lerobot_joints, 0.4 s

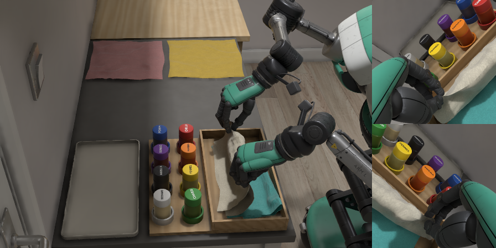R joints 142 17 -87 97 -107 82 -108, 590 79 101, 11 2 -99, 98 18 12, 0, tips 18 44 122, 24 58 125, 6 55 125, -10 43 56, -22 42 51. L joints 130 75 -73 114 86 -76 26, 586 272 102, 10 -2 -99, -96 25 -10, 0, tips 18 -46 121, 24 -58 126, 5 -49 122, -10 -43 56, -22 -41 51. Torso joints 35. Base. Camera 779 1009 863, -6 -78 -63, -100 6 1
{"right_j1.pos": 141.8, "right_j2.pos": 16.8, "right_j3.pos": -87.2, "right_j4.pos": 96.9, "right_j5.pos": -106.5, "right_j6.pos": 82.4, "right_j7.pos": -107.9, "right_grip.pos": 0, "right_thumb_x.pos": 18.4, "right_thumb_y.pos": 44.5, "right_thumb_z.pos": 121.9, "right_index_x.pos": 23.7, "right_index_y.pos": 58.2, "right_index_z.pos": 125.4, "right_middle_x.pos": 6.4, "right_middle_y.pos": 55.3, "right_middle_z.pos": 124.8, "right_ring_x.pos": -9.7, "right_ring_y.pos": 42.5, "right_ring_z.pos": 55.8, "right_little_x.pos": -21.9, "right_little_y.pos": 41.5, "right_little_z.pos": 51.1, "left_j1.pos": 129.8, "left_j2.pos": 75.4, "left_j3.pos": -73.3, "left_j4.pos": 114.2, "left_j5.pos": 86.5, "left_j6.pos": -76.2, "left_j7.pos": 26.0, "left_grip.pos": 0, "left_thumb_x.pos": 18.1, "left_thumb_y.pos": -46.2, "left_thumb_z.pos": 121.4, "left_index_x.pos": 24.2, "left_index_y.pos": -57.9, "left_index_z.pos": 125.9, "left_middle_x.pos": 4.9, "left_middle_y.pos": -49.3, "left_middle_z.pos": 122.4, "left_ring_x.pos": -10.1, "left_ring_y.pos": -42.7, "left_ring_z.pos": 55.8, "left_little_x.pos": -21.9, "left_little_y.pos": -41.5, "left_little_z.pos": 50.7, "t1.pos": 34.8, "forward.pos": 0.0, "left.pos": 0.0, "turn_left.pos": 0.0}

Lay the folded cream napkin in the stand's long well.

{"right_j1.pos": 141.1, "right_j2.pos": 18.0, "right_j3.pos": -88.1, "right_j4.pos": 102.8, "right_j5.pos": -108.4, "right_j6.pos": 82.7, "right_j7.pos": -103.2, "right_grip.pos": 0, "right_thumb_x.pos": 18.5, "right_thumb_y.pos": 64.3, "right_thumb_z.pos": 112.3, "right_index_x.pos": 21.0, "right_index_y.pos": 43.5, "right_index_z.pos": 119.5, "right_middle_x.pos": 5.4, "right_middle_y.pos": 43.3, "right_middle_z.pos": 118.2, "right_ring_x.pos": -10.7, "right_ring_y.pos": 42.2, "right_ring_z.pos": 56.0, "right_little_x.pos": -21.3, "right_little_y.pos": 40.9, "right_little_z.pos": 51.7, "left_j1.pos": 128.0, "left_j2.pos": 80.3, "left_j3.pos": -73.3, "left_j4.pos": 120.0, "left_j5.pos": 86.5, "left_j6.pos": -73.9, "left_j7.pos": 27.3, "left_grip.pos": 0, "left_thumb_x.pos": 18.0, "left_thumb_y.pos": -64.9, "left_thumb_z.pos": 112.1, "left_index_x.pos": 20.8, "left_index_y.pos": -42.5, "left_index_z.pos": 119.5, "left_middle_x.pos": 5.0, "left_middle_y.pos": -42.8, "left_middle_z.pos": 118.6, "left_ring_x.pos": -10.6, "left_ring_y.pos": -42.3, "left_ring_z.pos": 56.4, "left_little_x.pos": -21.5, "left_little_y.pos": -41.3, "left_little_z.pos": 50.9, "t1.pos": 34.8, "forward.pos": 0.2, "left.pos": 0.0, "turn_left.pos": 0.0}
